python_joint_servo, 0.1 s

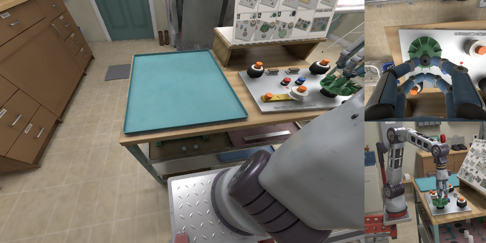R joints 56 12 99 0 70 -143, 593 -405 99, 0 0 -100, 4 100 0, 18, tips 18 -17 146, 18 18 146, -18 6 142, -18 -7 142. Torso joints 156. Base. Camera 318 179 317, 57 -9 -81, -16 -99 0
arm.servo_j([0.970, 0.204, 1.721, -0.003, 1.220, -2.502])
arm.gripper.move(0.018)
arm.move_thumb(0.018, -0.017, 0.146)
arm.move_index(0.018, 0.018, 0.146)
arm.move_middle(-0.018, 0.006, 0.142)
arm.move_ring(-0.018, -0.007, 0.142)
torso.move(0.156)
base.move(0.000, 0.000, 0.000)

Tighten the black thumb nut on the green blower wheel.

arm.servo_j([0.985, 0.218, 1.700, 0.000, 1.228, -2.047])
arm.gripper.move(0.002)
arm.move_thumb(0.018, 0.003, 0.137)
arm.move_index(0.018, -0.010, 0.133)
arm.move_middle(-0.018, -0.010, 0.134)
arm.move_ring(-0.018, 0.009, 0.134)
